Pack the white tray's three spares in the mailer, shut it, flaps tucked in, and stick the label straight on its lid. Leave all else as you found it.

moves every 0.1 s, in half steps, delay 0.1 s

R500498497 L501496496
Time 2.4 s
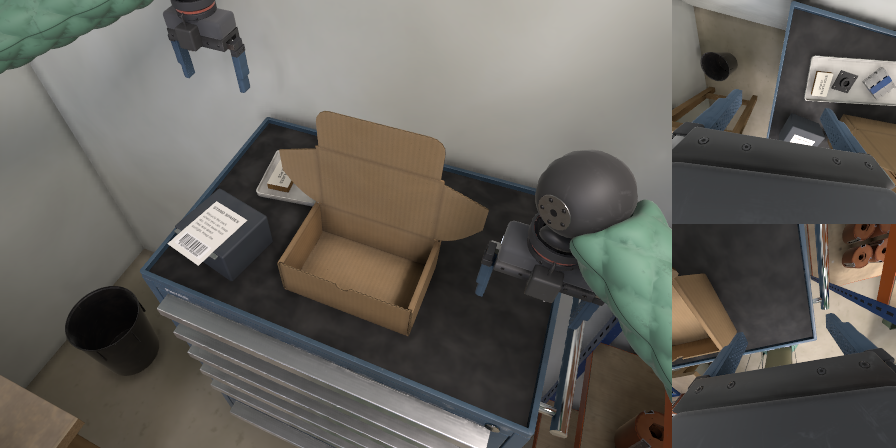C551 R554645328500600500590500456110e606631220 L438627435500600500590500457110e330590371

B497503496
B488510487
L498496496 B477520476
B467529466
B460535458
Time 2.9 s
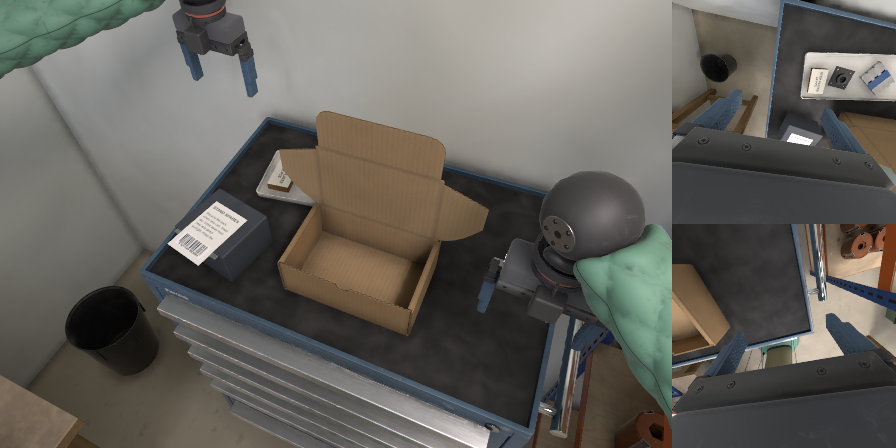C551 R552646319499600499588500452110e600631211 L442627432499600500588500452110e329590372

B457538454
B457539453
B460537456
B467529465
B475521474
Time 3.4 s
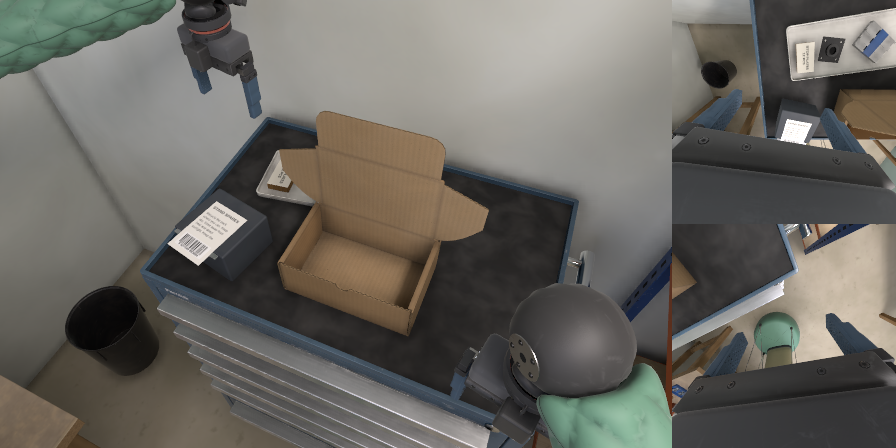C551 R538644288500600500579500438110e570631175 L447626417500600500579500438110e329590378

B487512485
hold
hold
hold
R495494493
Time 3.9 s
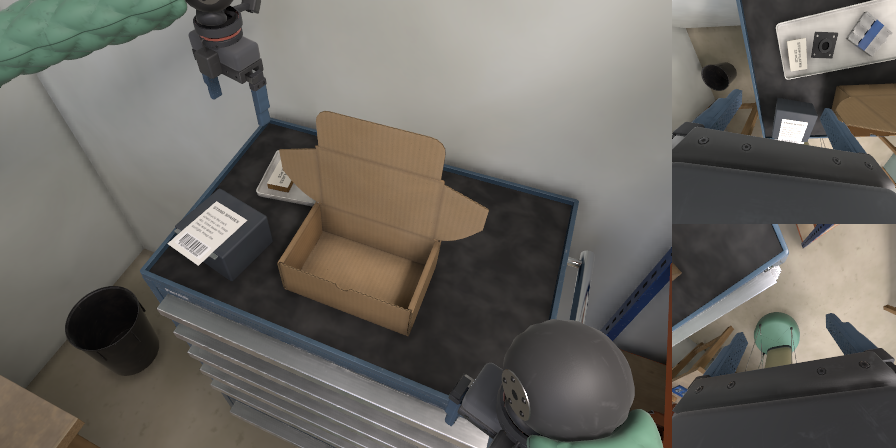C551 R536646283500600500576500435110e559631165 L451627415500600500576500435110e330590380

hold
hold
hold
hold
hold
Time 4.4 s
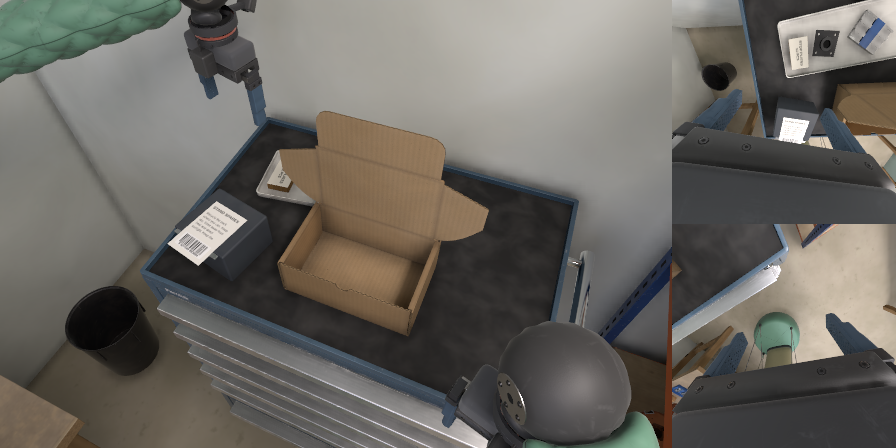C551 R535645282500600500576500435110e559631165 L449626415500600500576500435110e329590380

R502498501500498500500 L503500497500502500500
R500492518503484500500e519480527 L503508497500512500500
R500484540504470501500e536458541 L504518498500520500500
R501480551504466501500e540450551 L507524501500524500500
R501482554504464501500e536448553 L509526502500526500500
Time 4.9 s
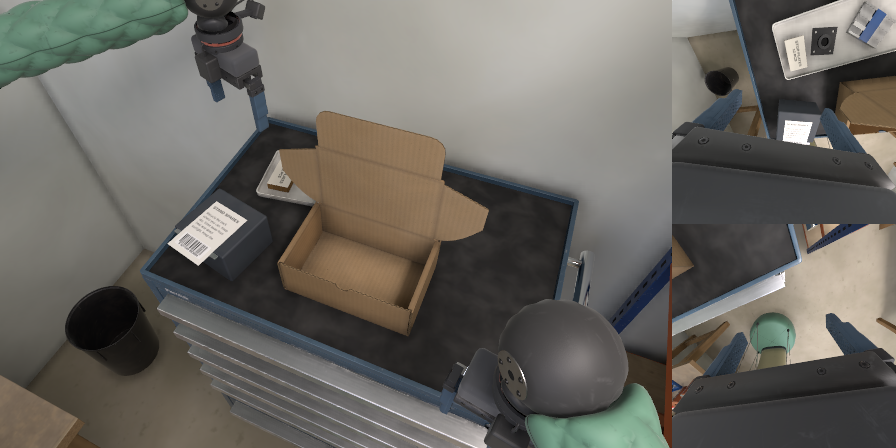C551 R535643288500600501585501447110e563626169 L451630415500600499569500428110e329591380

R501484554506464502500e533450550 L510526504501528498500
R502482552506464502500e531452550 L510524504501528498497
R501482551507464501500e519468554 L510524501502526501500
R502480549507464501484 L510522501502526501495
R501480551506464502500 L510524501500526500500
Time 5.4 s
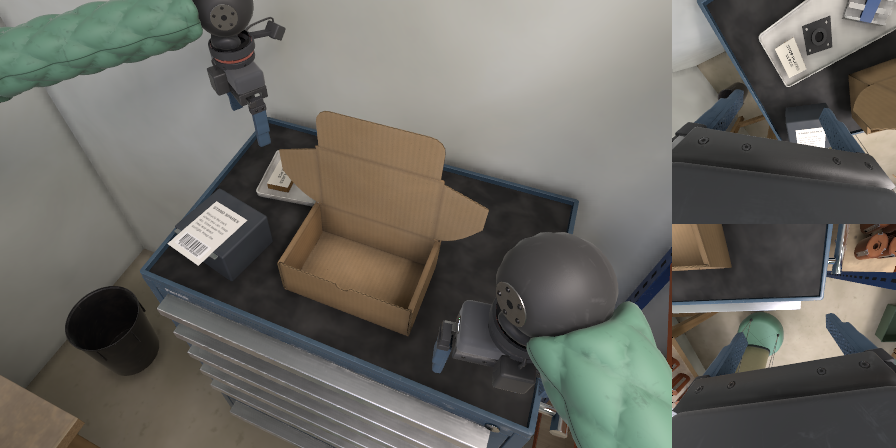C551 R536639304497600505598504479110e571614181 L453638417499600500549500413102e332592380

R501482551504464501469 L510524501500526500494
R502482552506464500500 L510524501501526498500
R502482552507464501484 L510524501501526498495
R504482551506464502500 L510524504500526500500
R505482549504464501484 L513522503500526500495
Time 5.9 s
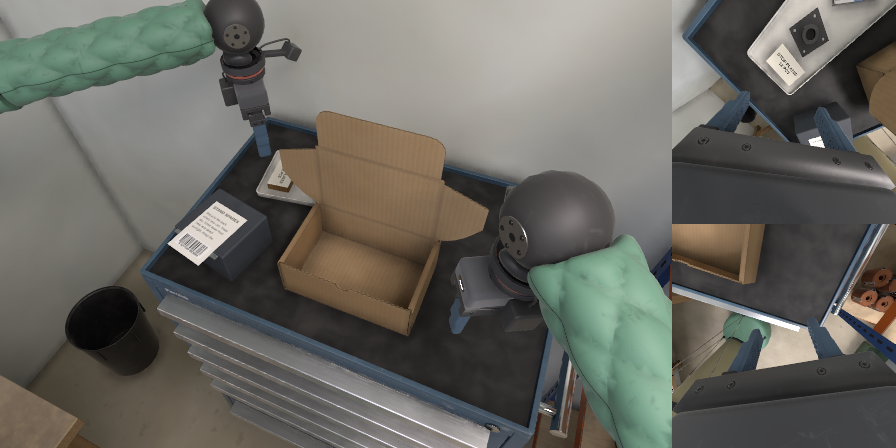C551 R536635318494599508599505513063e572611194 L456646418500600500526500403091e334594380

R508480549506464500500 L515522505500526500500
R509480550506464500484 L516522503500526500500
R509480550506464502500 L516520503500526500500
R511480549506464502494 L516518503501526498500
R512480547506464500500 L515520505501526498500
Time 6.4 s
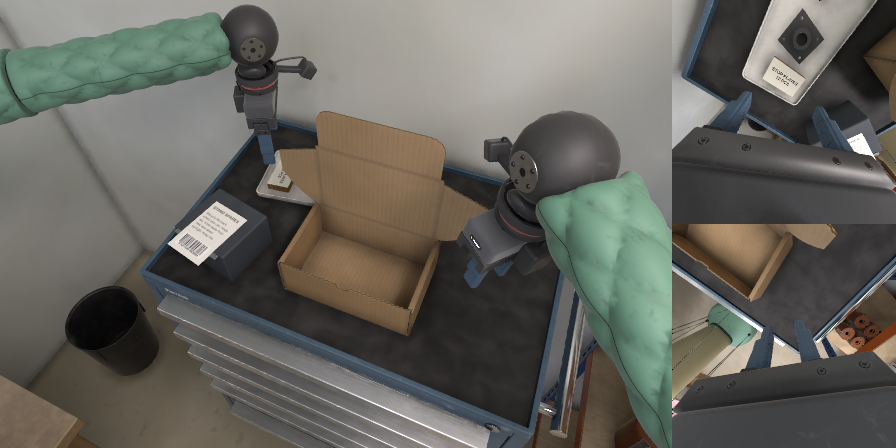C551 R538631333489599510589505546025e572607206 L460652420500600499501499400086e339596380

R510478546506464500500 L513520503502526501497
R509478548506464502500 L511520502502524501500
R511478549506466502500 L509518502500520500500
R509478548506464500500 L506516500500518500500
R508478546506464500500 L503512497501516498500
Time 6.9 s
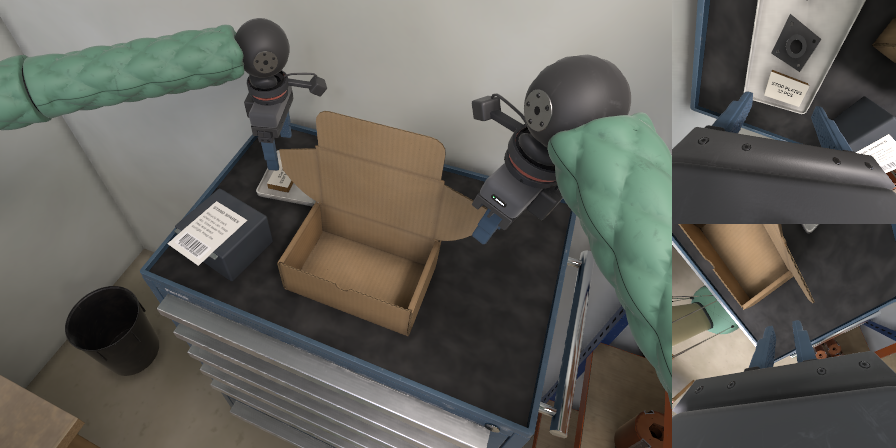C551 R541626347484598510568504573025e571602218 L463659422500600500479499402083e343598380

R506480542506468500500 L501510496501512498500
R506484539504472501500 L500508497500510500500
R502492531504476501500 L501504496500506500500
R502500523503482500500 L500502497500504500500
R501502514503488500500 Le521500503
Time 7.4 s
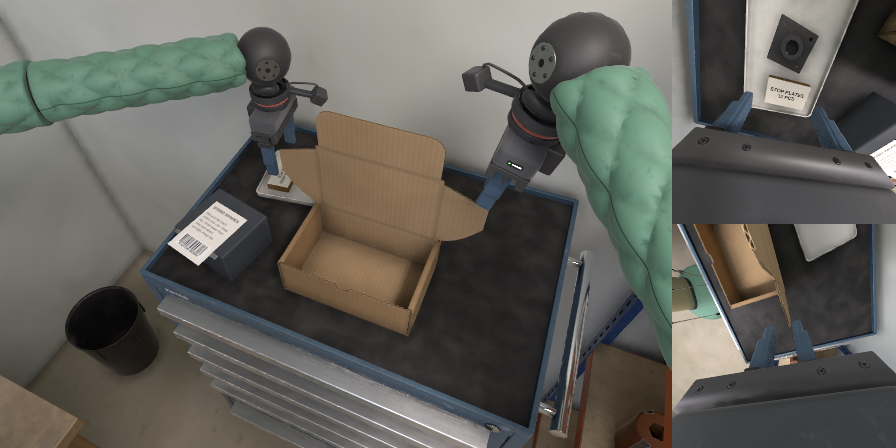C551 R543623358481598509546501589025e568597229 L464662422500600500470500405083e343599380

R499502504503492500500
R500502497
L501496496
hold
hold
hold
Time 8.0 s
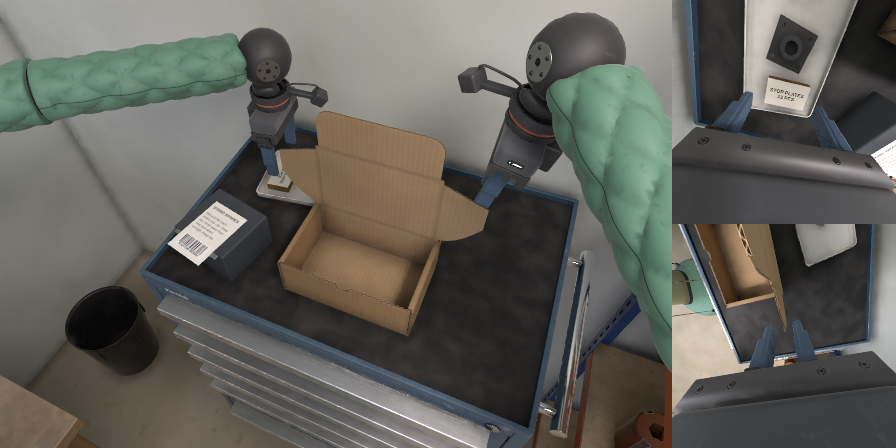C551 R543624360481598509542500591025e568597231 L464662422500600500470500405083e343598380

hold
L500494494
R500494494
L500494494
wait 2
L498520499
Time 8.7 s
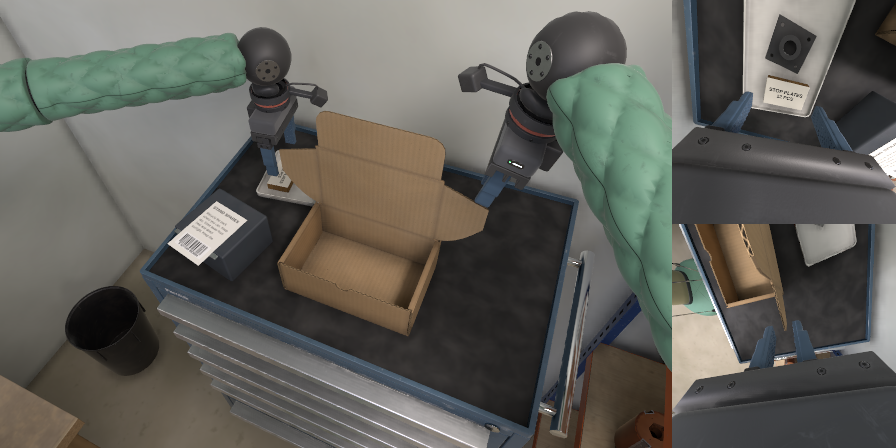C551 R543624359481598509542500591025e568597231 L464662421500600500470500405083e343598380

L497544497500502500500
L497548497
L500536497
R501496496 L501526496
L500518494502500501484
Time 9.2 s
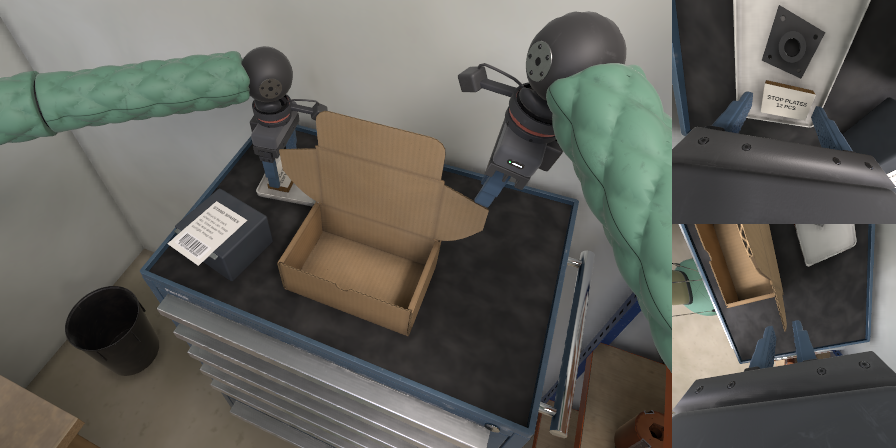C551 R543624360481598509542500591025e568597231 L463671422500600499469499405083e344601378

L498508493
L498502493
hold
L498498496
L500498497501500498497
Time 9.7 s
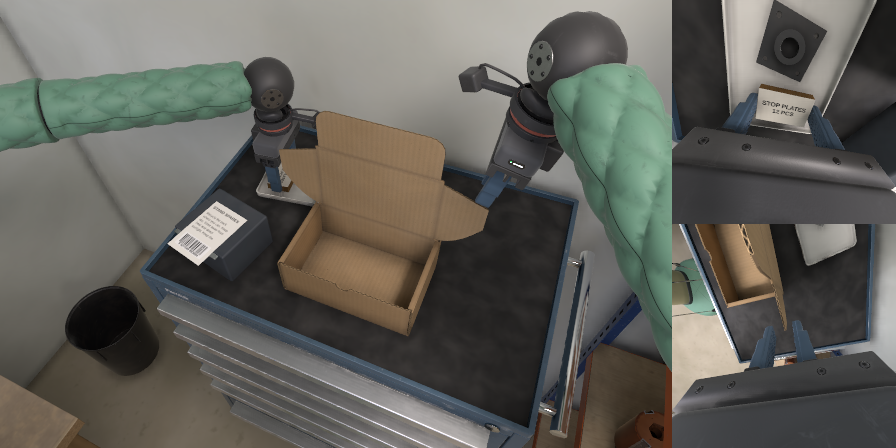C551 R543624359481598509542500591025e568597231 L463674421499600500469500405069e344603378

L500498497
hold
L500498497500500500500
hold
hold
L493464483
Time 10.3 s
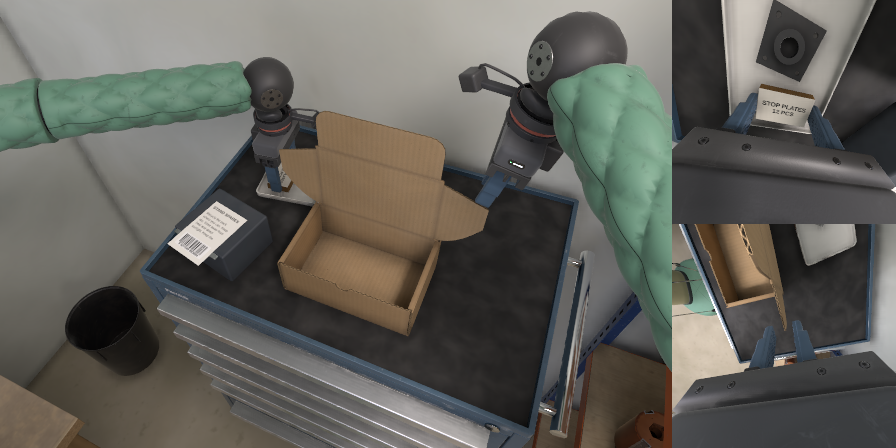C551 R543624359481598509542500591025e568597231 L463674421500600500469500405069e344603378

L483432467
L474418448500502500500
L467422429500504500500e465474504
L470430416500504500500
L477438411
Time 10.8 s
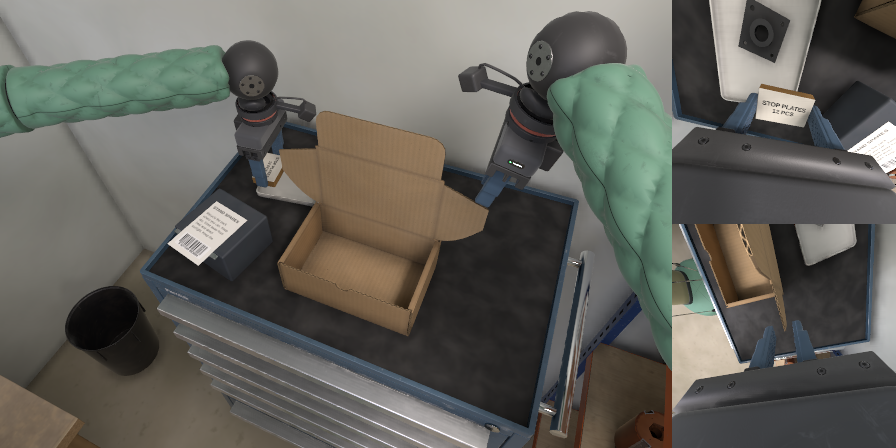C551 R543624360481598509542500591025e568597231 L458660411500600500467500405069e334597379

L483452403499502502500
L494466400497504500500
L517476398498504499500
L543480402500504500500
L565484416
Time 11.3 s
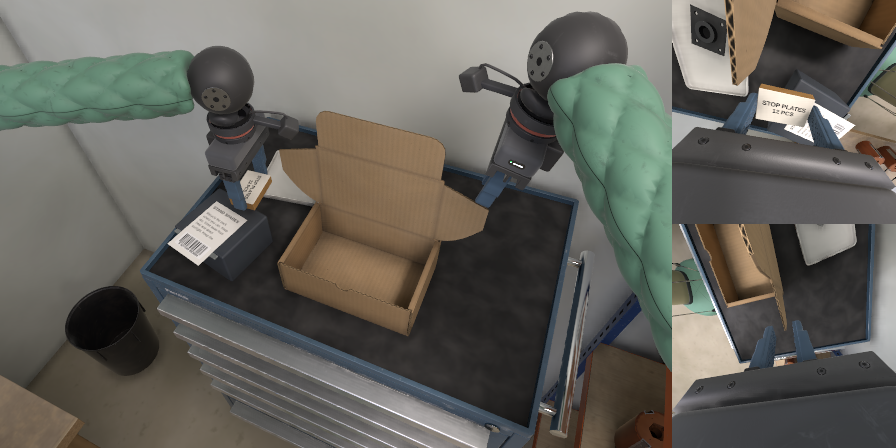C551 R543624359481598509542500591025e568597231 L455649386501600500465501406069e329595378

L582486430499502502500e598524509
L592490440499504502500
L594492447500504500500
L594494449
L596494451498504499500
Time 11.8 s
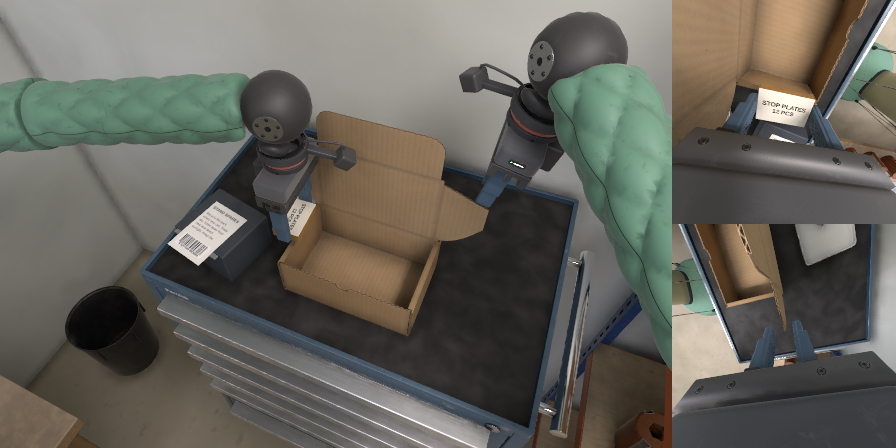C551 R543624360481598509542500591025e568597231 L477646368499600500462500407069e352602379

L596498453
L597500455501504498500
L589506461
L580510466500502500500
L563514473500502500500e575506483
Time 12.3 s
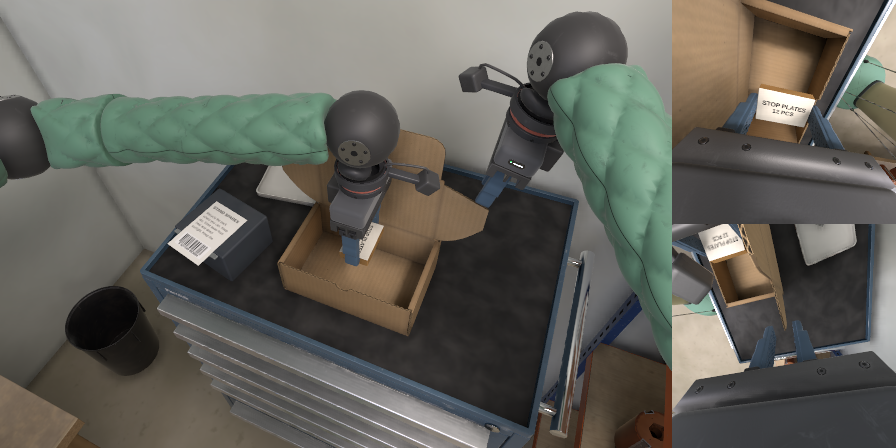C551 R543624359481598509542500591025e568597231 L503647357500600500459500409069e379606376

L545516481
L525516490
L508512494
L500506497
hold
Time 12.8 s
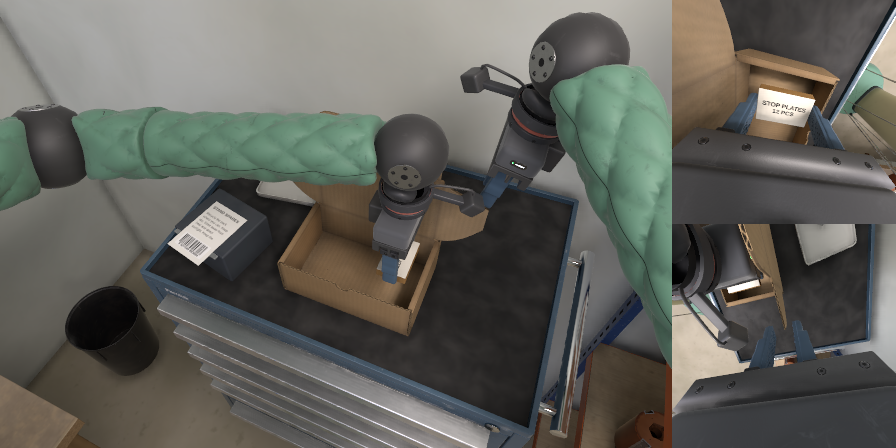C551 R543624359481598509542500591025e568597231 L514652352499600500459500409069e390608373

hold
hold
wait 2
L496496499
hold
hold
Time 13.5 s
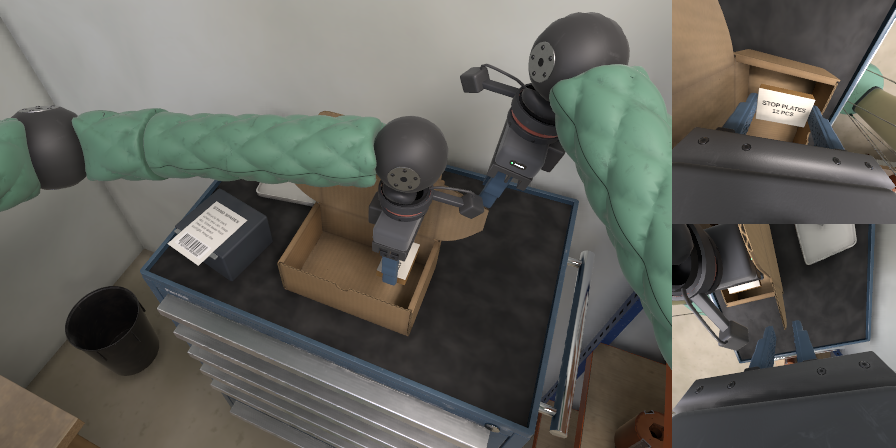C551 R543624359481598509542500591025e568597231 L514652352500600500459500409069e390608373

hold
L500532500500502500500
L500566500
L500574497500502500500
L497564497
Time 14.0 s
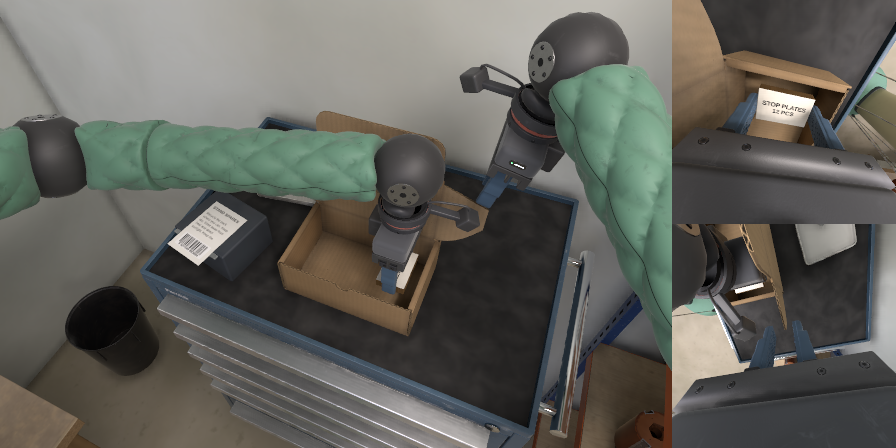C551 R543624359481598509542500591025e568597231 L514662353499600500458499409069e389611372

L498546499
L498534499501500498500
L497526497
L496518499500500500507
L497508500
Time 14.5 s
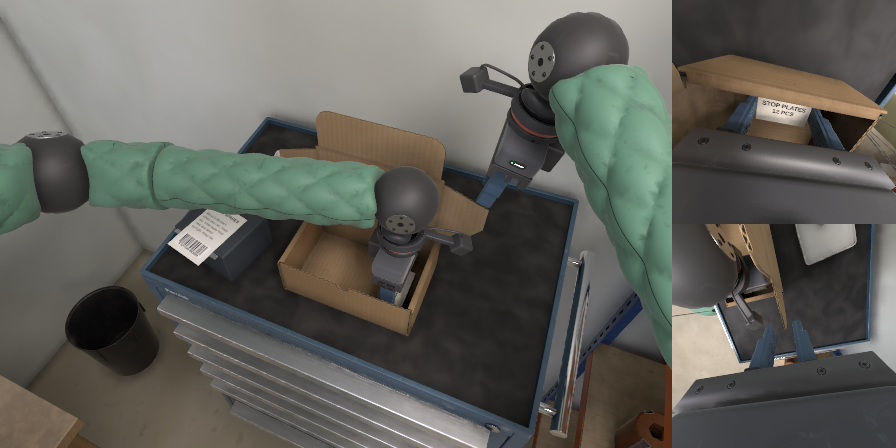C551 R543624359481598509542500591025e568597231 L514673352500600500457500410069e388616369

L498502499
hold
hold
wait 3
L497456500
L496414499500498500500
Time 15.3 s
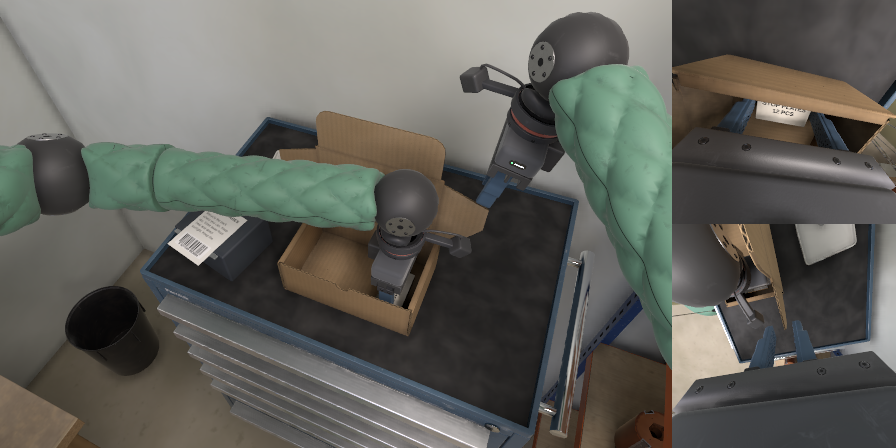C551 R543624359481598509542500591025e568597231 L514674352500600500457500410076e388617368

L491392498500492500500e513460519
L484388494500484503500e513460519
L481384494500480503500e511462518
L480388496500480503500e508460518
L479386500500480503500e507426532
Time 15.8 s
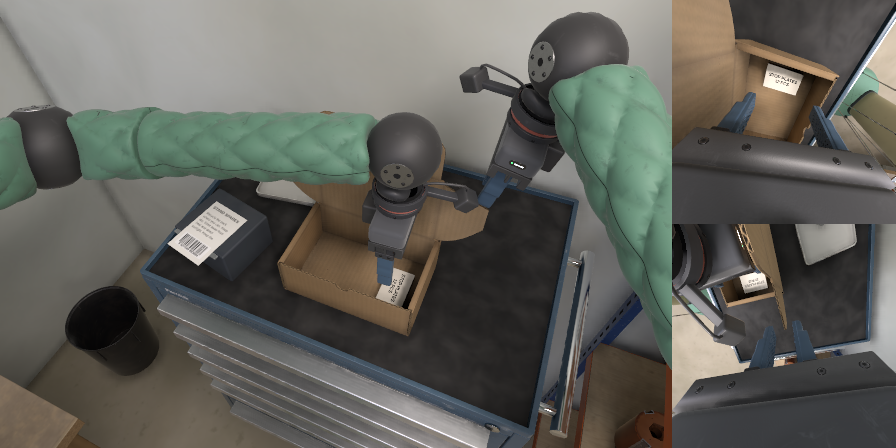C551 R543624359481598509542500591025e568597231 L511648352499600500467500406076e388607374

L475388502500478503500e505394544
L476386506499478504500e502382544
L480388511497480503503e501390535
L484390521499480502500e502390528
L487394534500478503505e501410520
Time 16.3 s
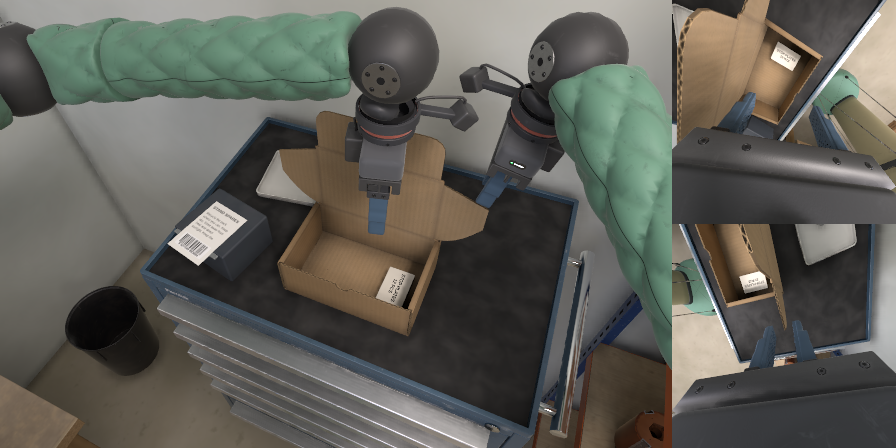C551 R543624359481598509542500591025e568597231 L506618354497600499486499401078e386581384

L497406553499478504500e508420512
L508430573499480504504e512428508
L519454594499480502500e516448503
L523486599499480502504e524484497
L522512603500480503500e529506494
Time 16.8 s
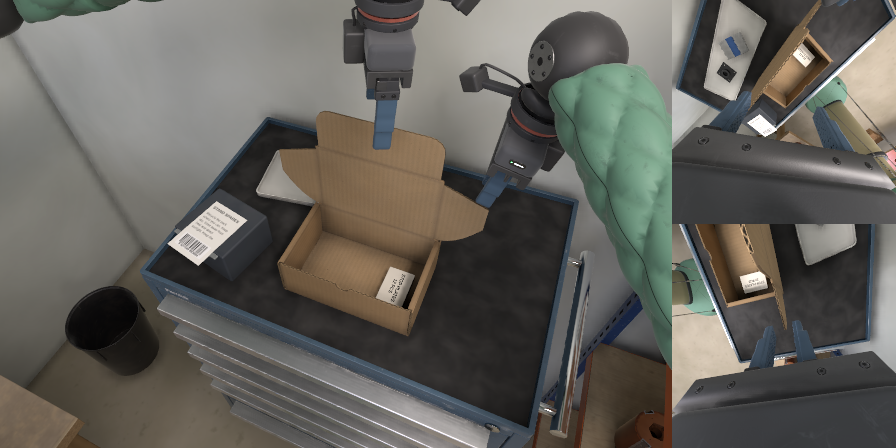C551 R543624359481598509542500591025e568596231 L507597371494600498505498400087e385559388

L518532598502478501504e532510493
L512554587502478501500e531522492
L506570579503480503500
L497586561503480503500
L493594547502480501500
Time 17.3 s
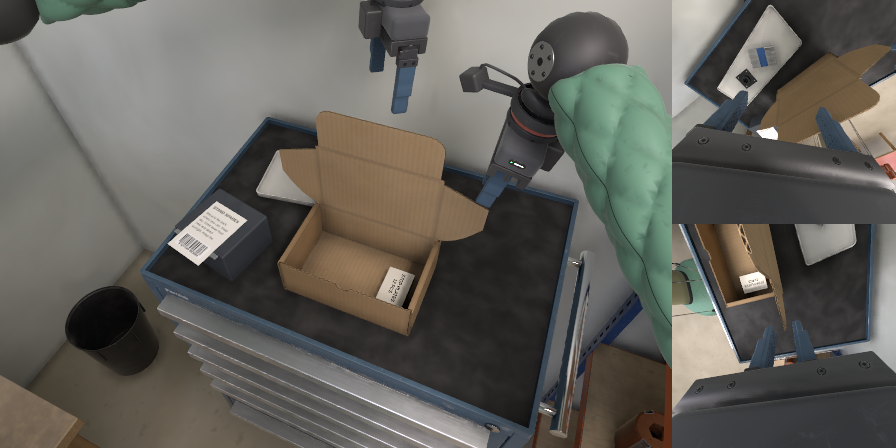C551 R543624359481598509542500591025e568597231 L511608397492600496525498403095e388561388

L490604542502478501500
L488606535502478501503e522548487
L486604528500480503500
L486602525500480503500
L487596518502482501500
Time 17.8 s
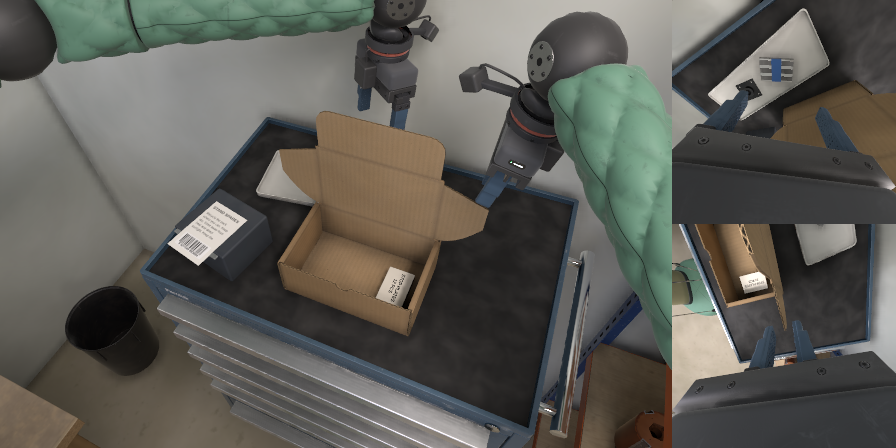C551 R543624359481598509542500591025e568597231 L508636408491599494544499410098e388573386

L488588514502482501500
L491572508502486501500e530536484
L493556505500490500500e529526485
L496536502500492500500
L498520499
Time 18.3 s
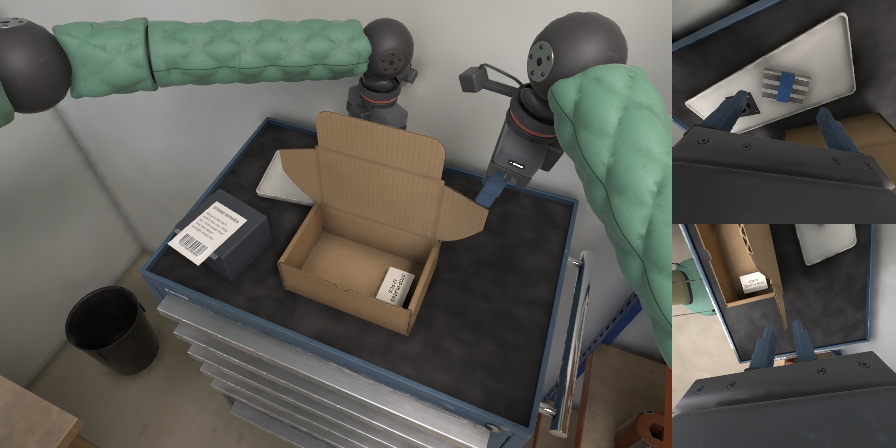C551 R543624359481598509542500591025e568597231 L506658413490599493556500417098e389583383

hold
L500500497
hold
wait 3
L500494497
hold
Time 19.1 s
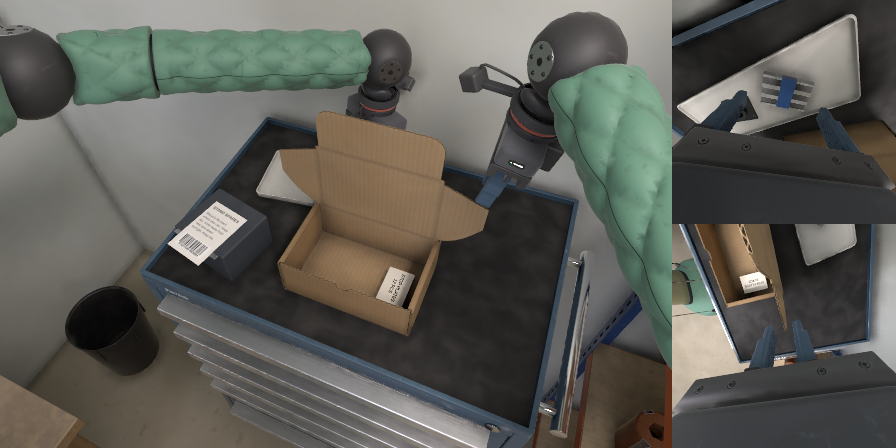C551 R543624359481598509542500591025e568597231 L506662413490599493558500418098e389585383

hold
hold
L497520492
L493544486
L492550488500502500500
L495536493
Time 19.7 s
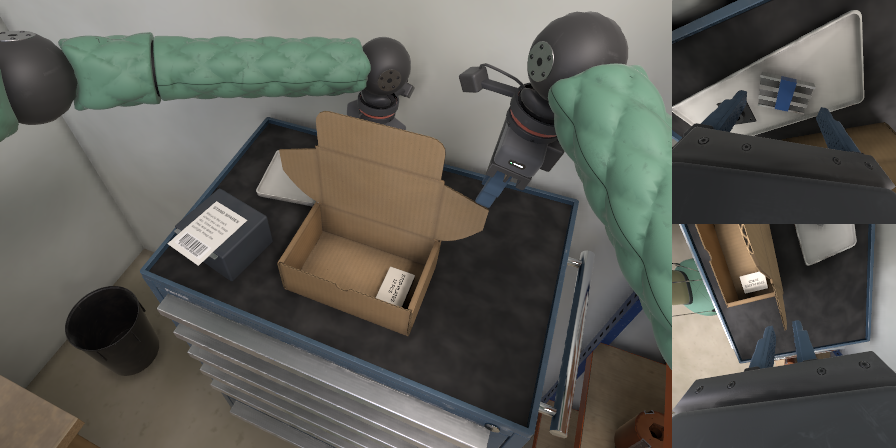C551 R543624359481598509542500591025e568597231 L505666412490599493558500418098e389587382

L498524496
L498520496
hold
L498500496
L500496497500500500478
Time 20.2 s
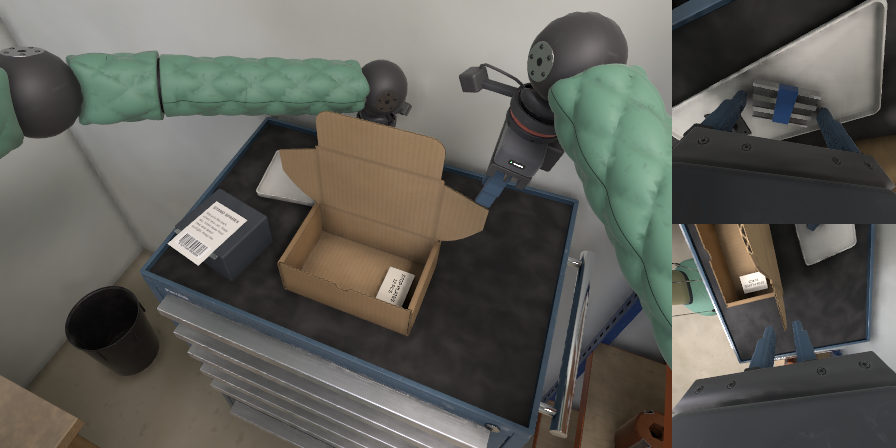C551 R543624359481598509542500591025e568597231 L505674411490599493557500418098e390591380

hold
hold
hold
hold
hold
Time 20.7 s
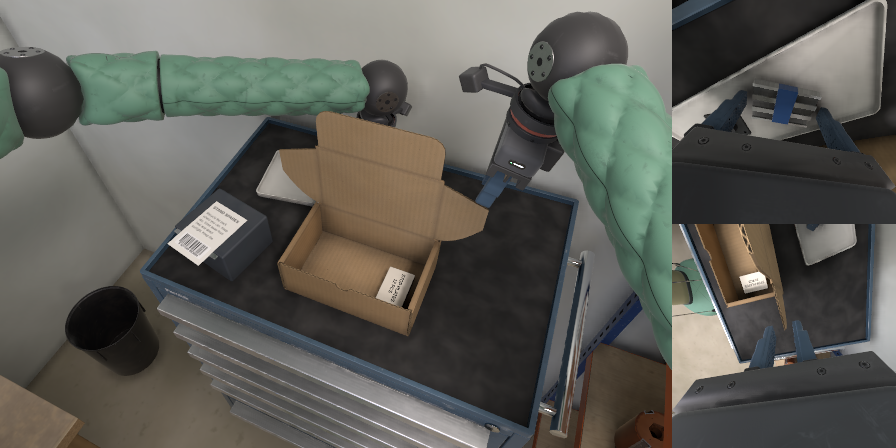C551 R543624359481598509542500591025e568597231 L505674411490599493557500418088e390591380

hold
hold
hold
L498498499500500500490
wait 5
L479468497500506500500
L456438499500514500500e471472515
L431428503501520498500e449464522
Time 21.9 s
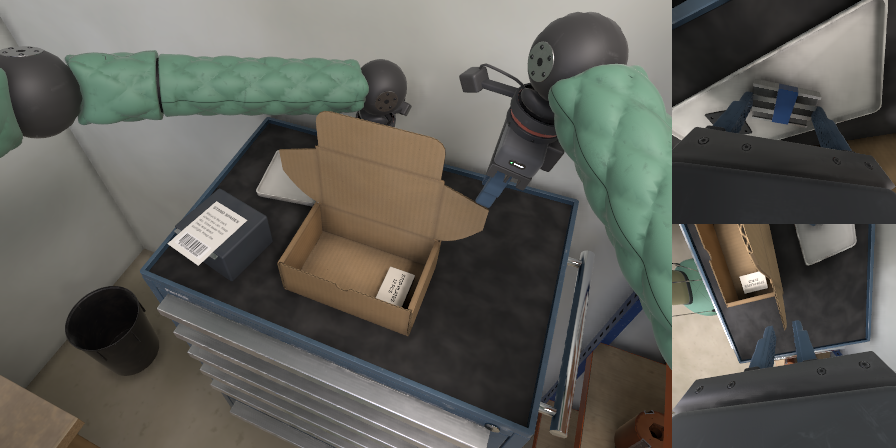C551 R543624359481598509542500591025e568597231 L503672411490599493556500417082e388590381

L411434502500526500500
L400438503500528500500
L401444501500526500500
L401448501499526502500
L403452498499528502500
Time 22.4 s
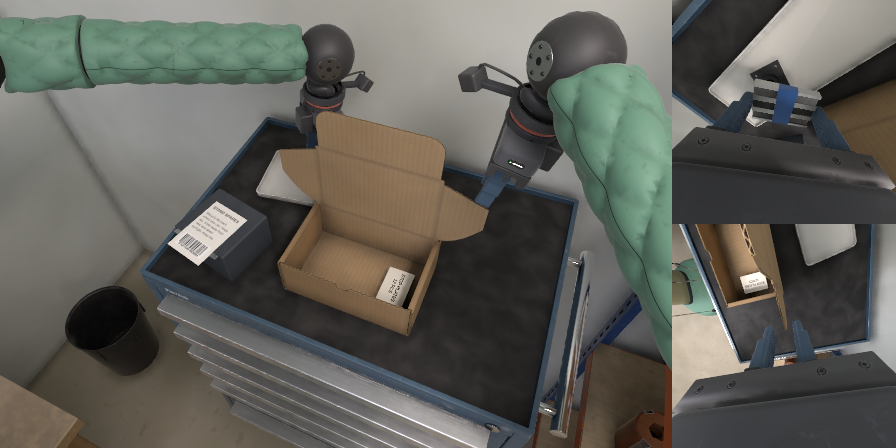C551 R542624359481598509542500591025e568597231 L480656412489599496536501407082e363580387

L405458481499528502500e425476501
L409466461500528500500e425476498
L431478430500528500500e443488496
L459490404499528502500e470500495
L485496392499528502500
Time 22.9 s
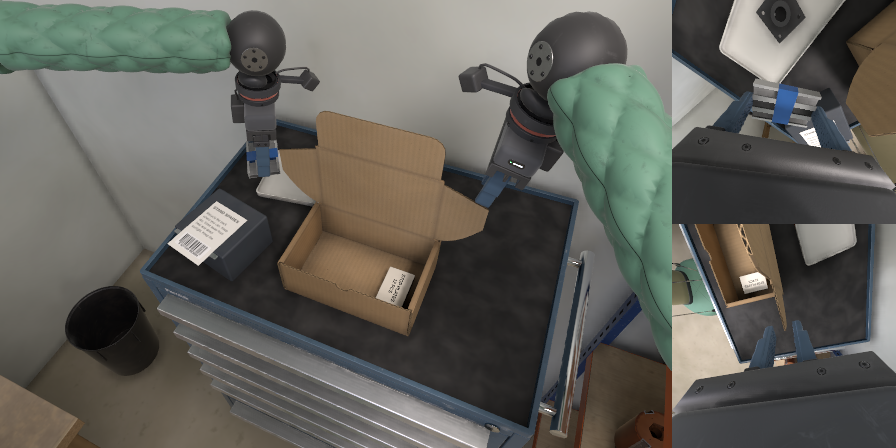C551 R543624359481598509542500591025e568597231 L457647405489599499510500401082e338573386

L505496390499528502500
L529496393500528500500
L549492404500526500500
L571490418500528500500e590512509
L586490434500528500500
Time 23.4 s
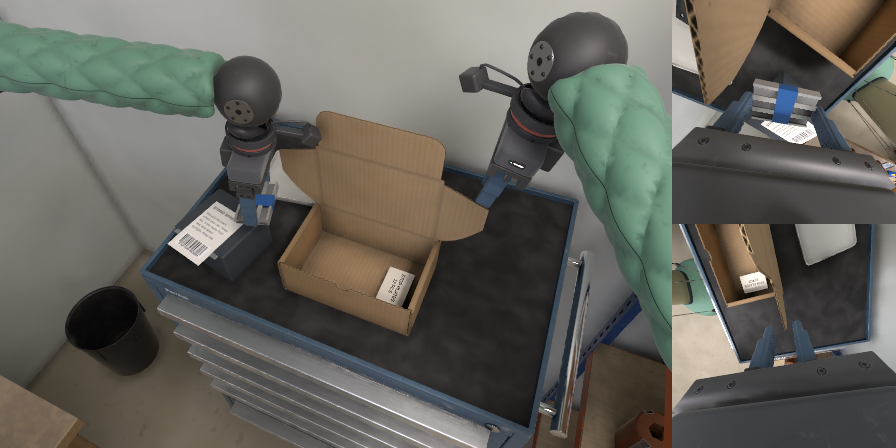C551 R543624359481598509542500591025e568597231 L460647378488599502485500401082e341576386

L589496455500524500500
L584504467500522500500
L568512477500520500500
L547518485500514500500
L525518493500510500500
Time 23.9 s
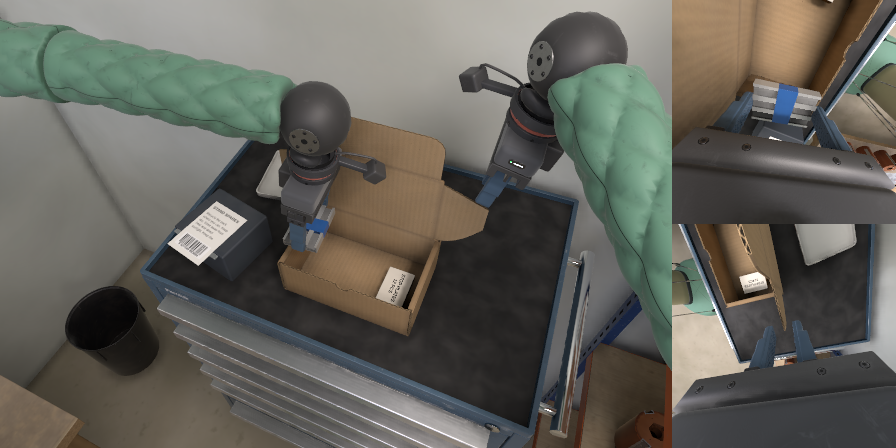C551 R543624360481598509542500591025e568597231 L482648367488599505463500407082e364579387

L510512495501506498500
L501504496
L500500497
hold
L500496497
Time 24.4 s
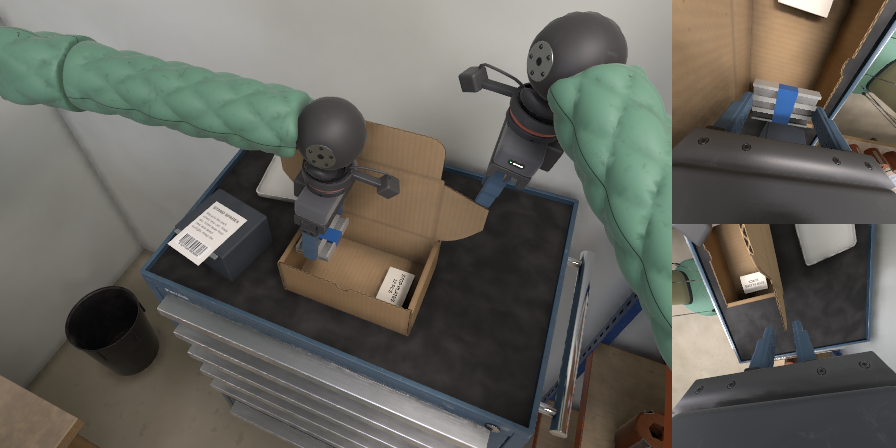C551 R543624359481598509542500591025e568597231 L485652366489599505458500409082e368581387

L500502497
L503532497500502500500e518516494
L503562497500504500500e525530490
L503570497e520534489
L500560497e518532489
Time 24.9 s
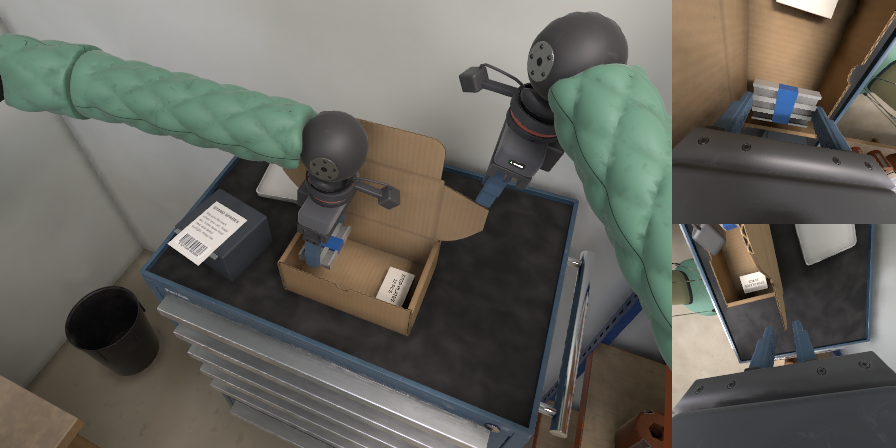C551 R543624359481598509542500591025e568597231 L486659366489599505457500410082e369583386

L500548497e516526490
L498534499
L498524496
L498518496500500500510
L501508496500500500506
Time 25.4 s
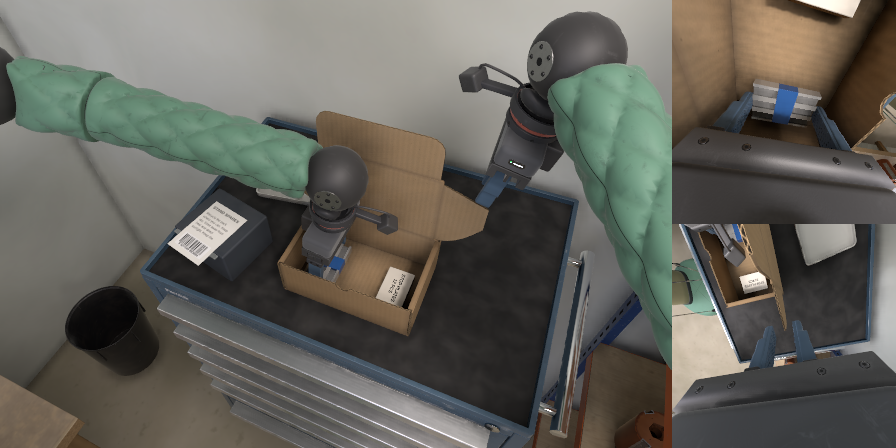C551 R543624359481598509542500591025e568597231 L486673366489599505457500410082e370589384

L503500497
hold
hold
hold
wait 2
L500458497
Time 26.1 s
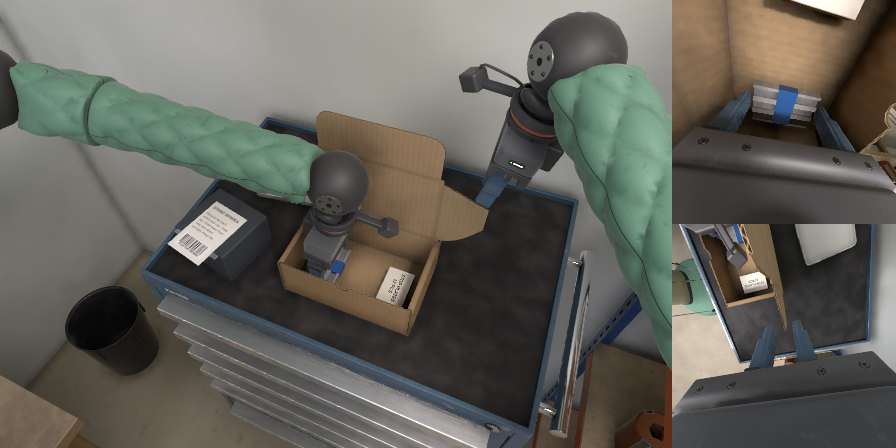C551 R543624359481598509542500591025e568597231 L486674366489599505457500410088e370590384

L496418499
L476400503
L452406506498502499500e458458514
L434416515498502496500e439456513
L424424521498502496495
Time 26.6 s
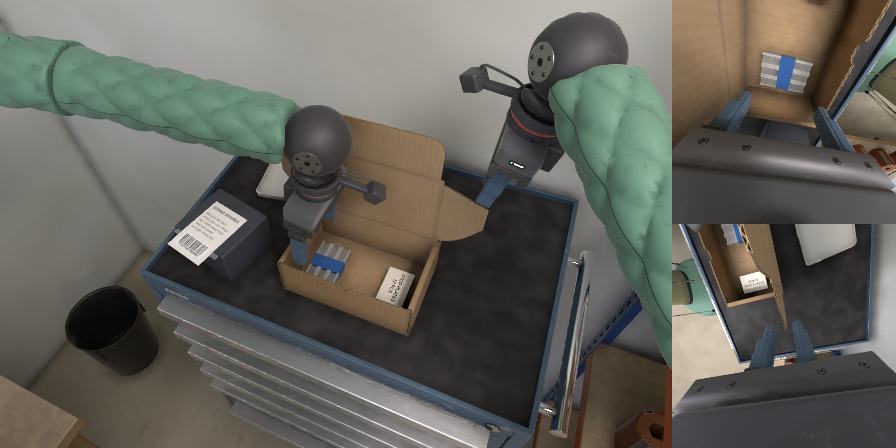C551 R543624359481598509542500591025e568597231 L480653367490599505456500410088e363581387

L417432529497502497500
L419444536497502497483
L426460552497502497500
L438482568497502497487
L468510583498502496500e470496495
